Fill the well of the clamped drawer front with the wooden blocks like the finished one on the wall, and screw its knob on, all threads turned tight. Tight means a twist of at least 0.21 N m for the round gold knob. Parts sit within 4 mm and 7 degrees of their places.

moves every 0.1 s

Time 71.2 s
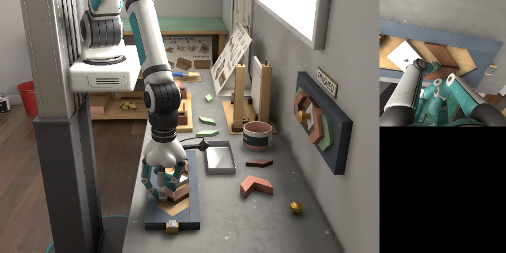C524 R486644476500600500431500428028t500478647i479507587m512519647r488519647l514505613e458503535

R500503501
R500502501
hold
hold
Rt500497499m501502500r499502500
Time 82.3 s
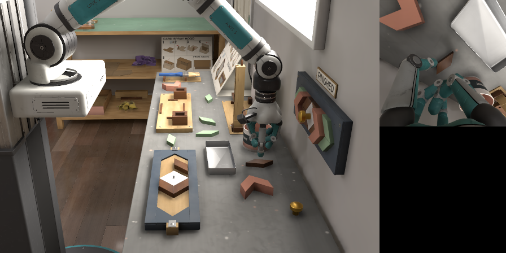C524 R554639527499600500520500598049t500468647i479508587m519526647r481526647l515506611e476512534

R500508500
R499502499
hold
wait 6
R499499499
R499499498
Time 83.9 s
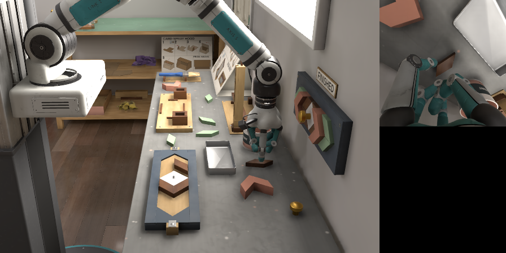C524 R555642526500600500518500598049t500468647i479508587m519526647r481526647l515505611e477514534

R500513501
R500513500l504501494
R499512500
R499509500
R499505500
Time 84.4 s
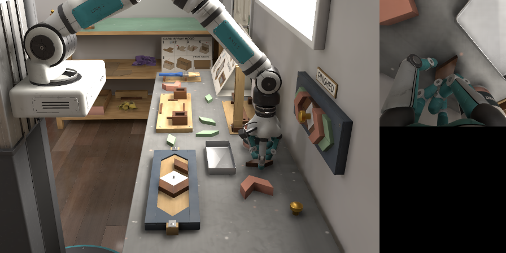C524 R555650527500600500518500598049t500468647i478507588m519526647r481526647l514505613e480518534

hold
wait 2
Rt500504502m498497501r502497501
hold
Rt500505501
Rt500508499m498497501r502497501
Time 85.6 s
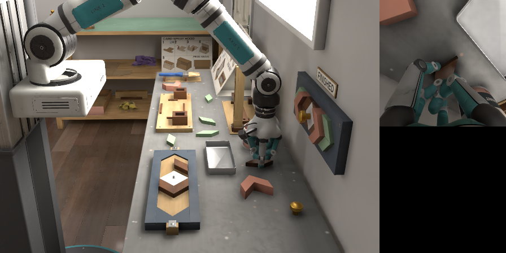C524 R555650527500600500518500598031t500479647i478507588m514520648r486520648l514505613e480518534

Rt500504498m497496499r503495498
Rt500507497m497495498r504494497
Rt500509496m497494498r504493497
R499497499t500506497i501499504m499495498r502496498l502500496
R499491499t500506497r501495498
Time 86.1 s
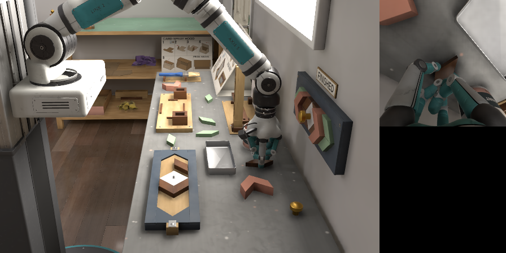C524 R555650527500600500518500598027t500479647i478507588m513518648r488518647l514505613e480518534

R497483499500499500500m500495498
R488475498500495500500l502501496
R477471496500491500500
R460479492500485500500
R446490490500479500500
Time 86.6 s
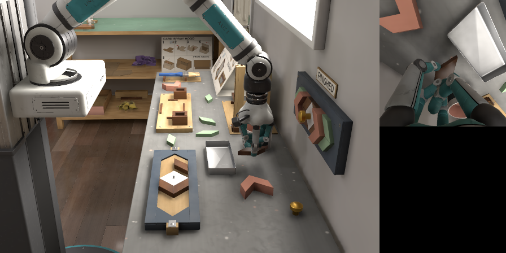C524 R545639525500600500505500600027t500479647i478507588m513518647r488518647l514504613e471506534

R440497489500476500500
R439499489500475500500
R439500488500475501500
R439500489499475501500
R439500489499476500500
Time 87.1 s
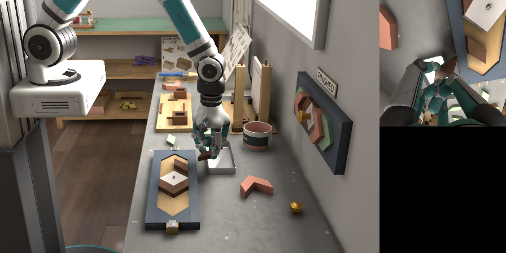C524 R513638520500600500460500592027t500479647i478507588m513518647r488518647l514504613e455492531

R440499489500476500500
R445499490500478501500
R453501492500481501500
R468506495500487501500
R483509497500494501500
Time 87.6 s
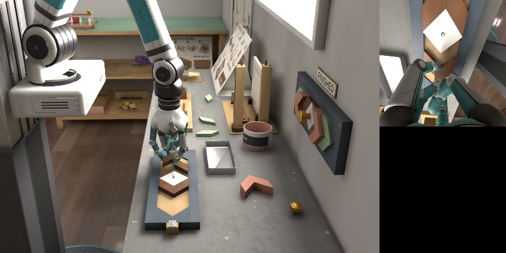C524 R486639515501600500430500571027t500479647i478507588m513518647r488518647l514504613e444485528

R494507498
R498502499500499500500
hold
hold
hold
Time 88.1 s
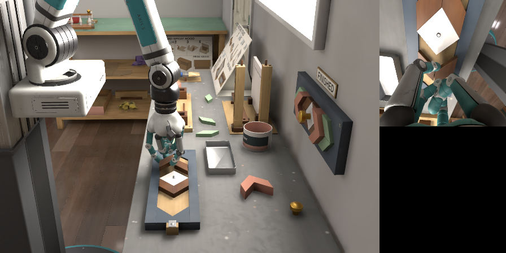C524 R485641515500600500428500569027t500479647i478507588m513518647r488518647l514504613e445486528

hold
hold
R499500502500501500500
R499500504
R499500503500501500500
R499500501
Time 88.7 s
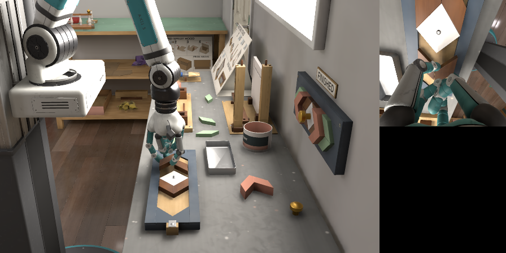C524 R485641516500600500429500570027t500479647i478507588m513518647r488518647l514504613e445486528

R499502500
R499504500
R499504500
R499503500
R500502499
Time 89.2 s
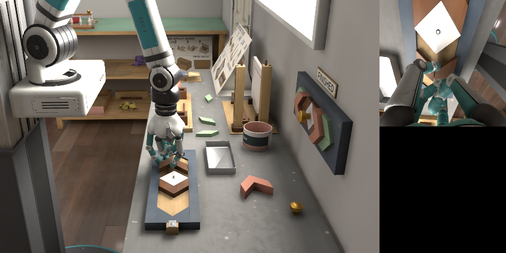C524 R485644516500600500429500570027t500479647i478507588m513518647r488518647l514504613e447487528

R501501499
R501501500
R500502500
hold
R499501499
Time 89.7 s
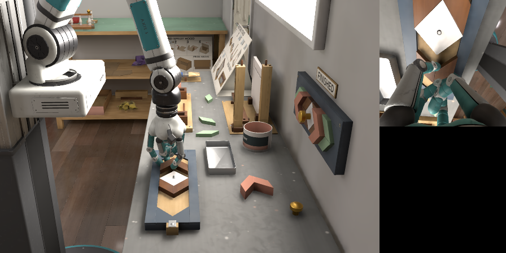C524 R485645516500600500429500570027t500479647i478507588m513518647r488518647l514504613e448488527

hold
hold
Rt500497499m501502500r499502500
R499499500
Rt500497500
Rt500497500m502501500r499501500
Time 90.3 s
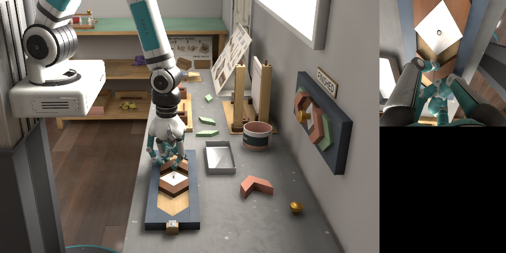C524 R485645516500600500429500570031t500476646i478507588m514519647r487520647l514504613e448488527

Rt500497500m502502500r499501500
Rt500496500r499501500
Rt500496501r499501500
Rm502503501r499502500
Rt500498501m502503501r499502500
Rr498502500
hold
Rm501502501
R499498500t500501499i502500505m500501501l507502485
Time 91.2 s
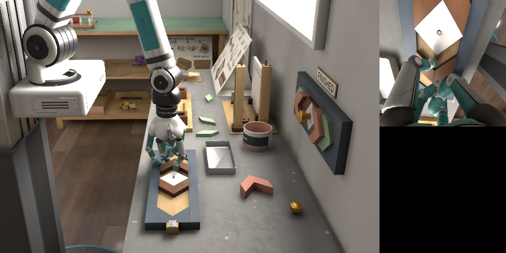C524 R485645516500600500429500570040t500470647i478507588m516521647r484523647l514504613e448488527

R499493500500501500500
R500488500499504499500
R502489502497512497500m500500499l506502486
R503494504496521496500t500501500
R503498504495524497500
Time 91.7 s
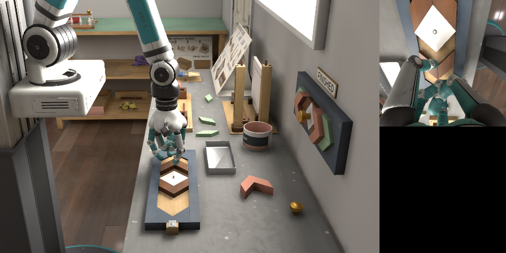C524 R487641517503600495446506584040t500471646i479508587m516522647r484523647l515506611e444485530

R503499504495523497500m501501499r499500499
R504499504495522497500
R504499504494523498500
R504500504494523498500
R504504503495521499500
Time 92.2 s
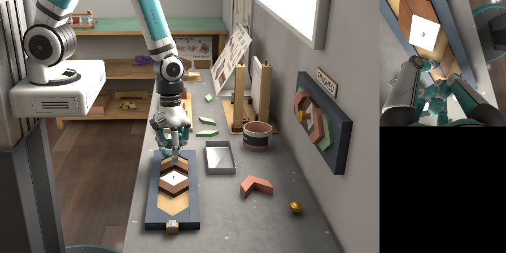C524 R489641519503598483485517597041t500472646i479508586m517523646r483523646l515506611e446486535

R503510502496518499500
R501509496497512499500
R500504489
R499501484500501500500
R499500484
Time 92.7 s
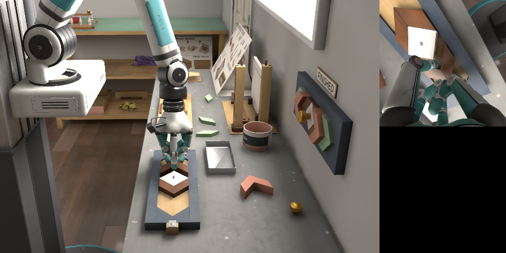C524 R490644515500598479499521598041t500472646i479508586m517523646r483523646l515506611e451489534

R499499485
R499499487
R499499489
R500499491
R500499495
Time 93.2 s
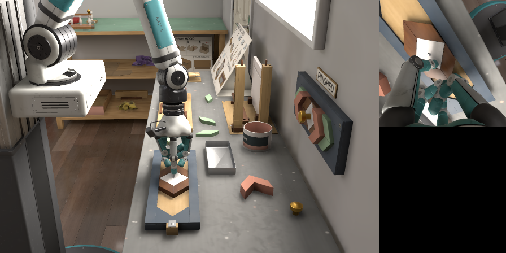C524 R490644509501598479499521598041t500472646i479508586m517523646r483523646l515506611e451489531

hold
hold
hold
Rt500496500m502503500r498503500
hold
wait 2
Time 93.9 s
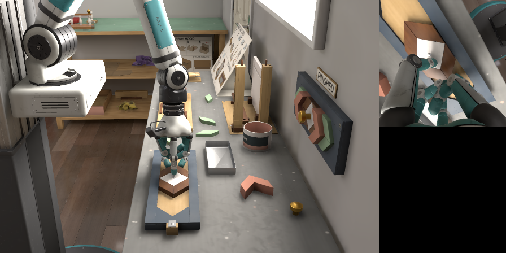C524 R490644509500598479499521598048t500468646i479508586m519526646r481526646l515506611e451489531

hold
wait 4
R499492501
R499485503
R500483507
R502485512501501500500
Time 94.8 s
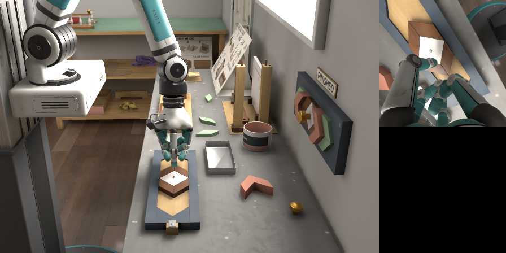C524 R490639510501598479499521598048t500468646i479508586m519526646r481526646l515506611e447486532

R506491525502504500500
R510496539502506500500
R514499550503507500500
R515500555504508500500
R514500557504508500500
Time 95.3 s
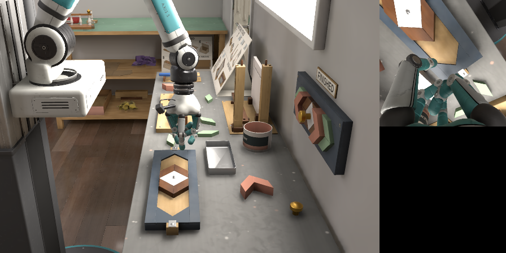C524 R496637532499599483510517598048t500468646i479508586m519526646r481526646l515506611e448486542

R514500558504508499500
R515500558505508499500
R515500557505508499500
R515499557505508499500
R515499557505508499500
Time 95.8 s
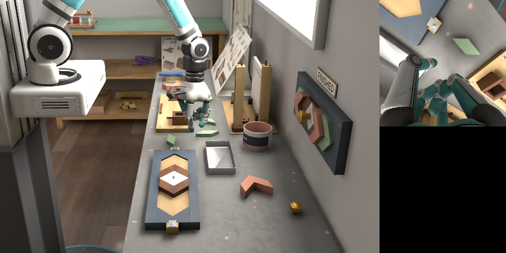C524 R505637567498600491526510596048t500468646i479508586m519526646r481526646l515506611e451490555

R515499557504508499500
R515500557504508499500
R515500557505508499500
R515500555505508499500
R514502550504507498500
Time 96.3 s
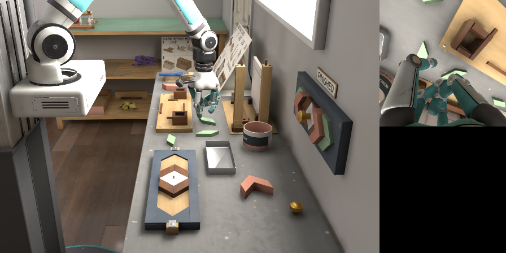C524 R514637599499600497540503592048t500468646i479508586m519526646r481526646l515506611e456496568

R511505542503506498500
R506509526502504499500
R502511511
R500507502
R500502500
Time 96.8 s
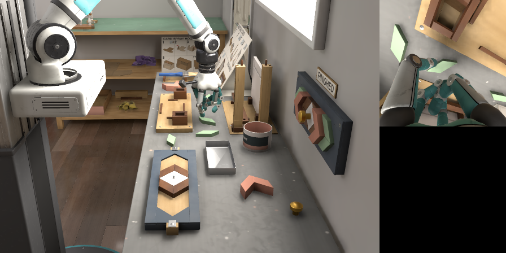C524 R517642609500600499544501590048t500468646i479508586m519526646r481526646l515506611e459502574

hold
R499499499
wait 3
R499504499l504500493
R499509499
R500512500
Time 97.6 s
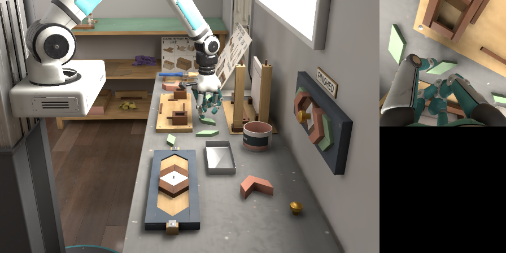C524 R516644609500600499544501590048t500468646i479507587m519526646r481526646l515505612e460504575

R500512500i501499506l504501493
R499511499
R499509499l504501493
Rl504501493
R499501499
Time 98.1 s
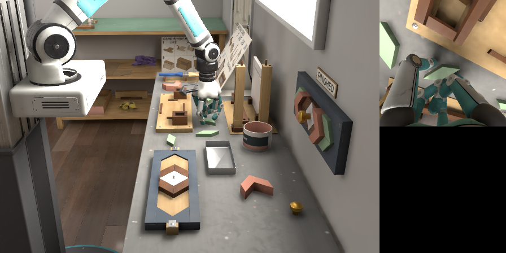C524 R517650609500600499544501590048t500468646i479507587m519526646r481526646l515505612e462507577

hold
Rl504501493
Rt500503502m498497501r502497501l504501494
hold
Rt500504502
Rt500507500m498497501r502497501
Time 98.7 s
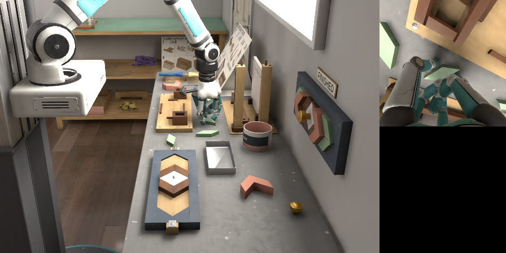C524 R517650609500600499544501590042t500471649i479507587m517524647r483523647l515505613e463507577

Rt500509499
Rt500507498m498497500r502497500
Rm497496499r503496499
Rm497496499r503496499
Rt500501499m497496499r503496499
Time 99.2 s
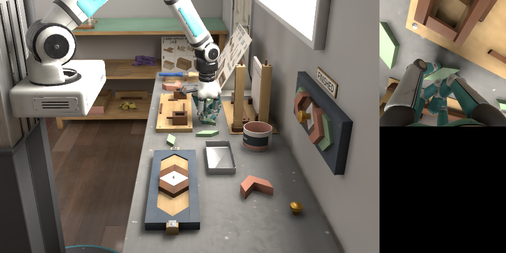C524 R517650609500600499544501590031t500479647i479507587m514520648r486520648l515505613e463507577

Rt500504498m497496499r503496499
Rt500506497m498495499r503495499
Rt500507496m498494498r503495498
Rt500509496m498493498r503493498
R499497499501501500500t500506497i501499504m499495498r500495498l502501496
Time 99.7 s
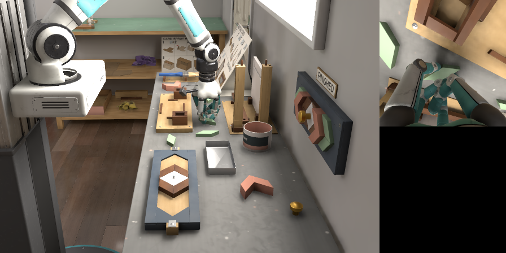C524 R517650609500600499544501590027t500479646i479507587m513518648r488518648l515505613e462507577

R499491499
R499483497
R496474489500501500500m500495498l502501496
R493470477500502500500
R488479460500504500500
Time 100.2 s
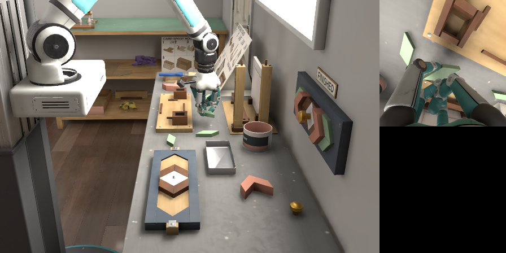C524 R515639602500600500547500588028t500479647i479507587m513518647r487518647l514505613e458499571

R485491446500506500500
R483498440500506500500
R483499439500506500500
R483499440499507500500
R483499440499507500500
